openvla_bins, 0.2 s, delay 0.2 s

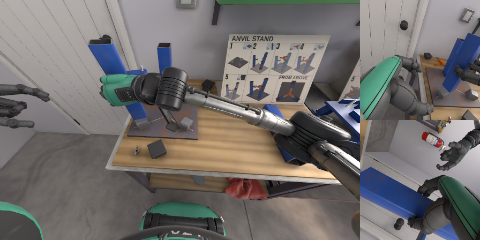R -175 -101 369, -35 -51 79, -91 39 -15, 44, tips 17 15 125, 24 74 125, 7 73 125, -10 43 56, -22 42 51. L -364 -28 300, 80 19 57, 19 83 -53, 72, tips 15 -4 124, 23 -90 125, 7 -90 126, -10 -40 66, -22 -39 59. Base. Head 4 42. Camera 453, -1 -63 -78

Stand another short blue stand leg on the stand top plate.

126 130 130 128 128 128 77 128 128 128 128 128 128 128 128 128 128 128 128 128 128 128 128 128 128 128 128 128 190 128 128 128 128 128 128 128 128 128 128 128 128 128 128 128 128 128 128 128 128
